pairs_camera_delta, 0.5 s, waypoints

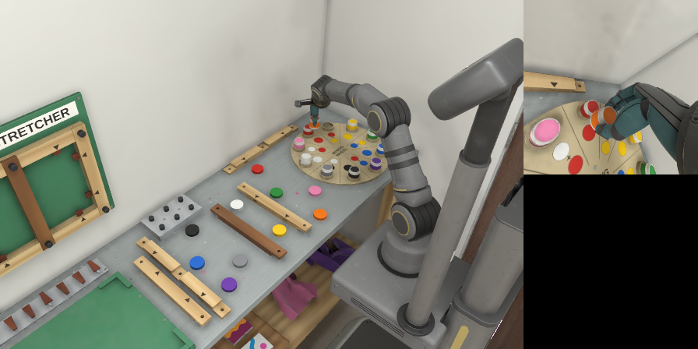R 183 -191 1642, 1 76 65, 4 -65 76, 30, tips 13 17 104, 18 60 105, 3 60 105. Base. Camera 1019, -1 -76 -65

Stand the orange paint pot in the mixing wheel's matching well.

position x=+62 y=-27 z=+79 rotation rx=+0.3 ry=+7.9 rz=+7.0 grip=-15 thumb thumb_x=+1 thumb_y=+15 thumb_z=-3 index index_x=-1 index_y=-9 index_z=-2 middle middle_x=+0 middle_y=-6 middle_z=-2 | base forward=+0 left=+0 turn_left=+0.0
